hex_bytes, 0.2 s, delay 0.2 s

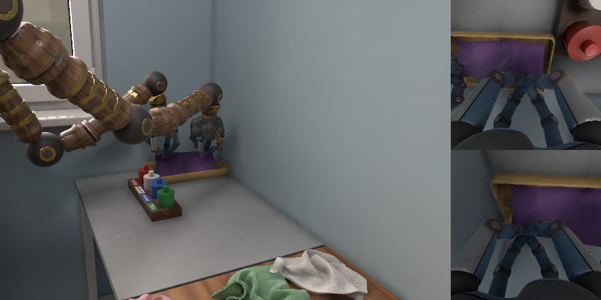R -66 466 1492, -8 88 46, -94 -22 25, 8, tips 0 -15 176, 13 -1 174, -1 12 174, -11 1 174. L -221 457 1411, 5 97 23, -30 24 -92, 6, tips 0 14 176, 12 2 174, -1 -12 175, -11 -1 174. Base. Camera 1341, 1 30 96, 100 -3 0

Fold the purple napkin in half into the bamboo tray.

7ED82086A7EB809809FFF8008008008008008008008008008008008007C87DF85C7EE7E0806FFF800800800800800800800800800800800800800800800
